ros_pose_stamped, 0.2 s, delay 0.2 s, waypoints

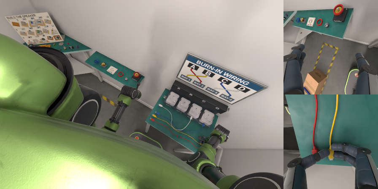R 326 -386 0, -6 3 -100, 100 2 -6, 4, tips 0 -11 127, 12 9 130, -12 12 130. L 416 291 181, 37 51 -77, 19 -86 -48, 126, tips 0 75 145, 12 -74 147, -12 -74 147. Base. Camera 86 28 998, 38 20 -90, 46 -89 0
right_pose: {position: {x: 0.3260, y: -0.3864, z: -0.0003}, orientation: {x: -0.698, y: -0.715, z: 0.008, w: 0.032}}
right_gripper: {position: 0.0044}
right_thumb: {thumb_x: 0.0000, thumb_y: -0.0108, thumb_z: 0.1270}
right_index: {index_x: 0.0115, index_y: 0.0094, index_z: 0.1298}
right_middle: {middle_x: -0.0115, middle_y: 0.0121, middle_z: 0.1299}
left_pose: {position: {x: 0.4162, y: 0.2906, z: 0.1811}, orientation: {x: -0.940, y: -0.043, z: -0.211, w: 0.264}}
left_gripper: {position: 0.1261}
left_thumb: {thumb_x: 0.0000, thumb_y: 0.0752, thumb_z: 0.1454}
left_index: {index_x: 0.0115, index_y: -0.0740, index_z: 0.1466}
left_middle: {middle_x: -0.0115, middle_y: -0.0740, middle_z: 0.1466}
base: {forward: 0.0000, left: 0.0000, turn_left: 0.000}

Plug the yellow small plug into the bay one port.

right_pose: {position: {x: 0.3290, y: -0.3805, z: 0.0191}, orientation: {x: -0.699, y: -0.715, z: 0.005, w: 0.033}}
right_gripper: {position: 0.0000}
right_thumb: {thumb_x: 0.0000, thumb_y: 0.0033, thumb_z: 0.1180}
right_index: {index_x: 0.0115, index_y: -0.0022, index_z: 0.1238}
right_middle: {middle_x: -0.0115, middle_y: -0.0006, middle_z: 0.1240}
left_pose: {position: {x: 0.4164, y: 0.2898, z: 0.1813}, orientation: {x: -0.942, y: -0.039, z: -0.208, w: 0.260}}
left_index: {index_x: 0.0115, index_y: -0.0741, index_z: 0.1465}
left_middle: {middle_x: -0.0115, middle_y: -0.0741, middle_z: 0.1465}
base: {forward: 0.0003, left: 0.0000, turn_left: 0.001}
